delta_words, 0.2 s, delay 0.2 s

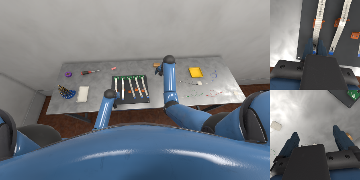R 227 737 492, 0 100 10, -71 -7 70, 94. L -170 815 344, -2 93 36, 100 0 6, 15. Camera 864, 0 90 44, 100 0 0

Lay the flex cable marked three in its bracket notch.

R right 0 L down 13 away 2 tipaway 0 open 10
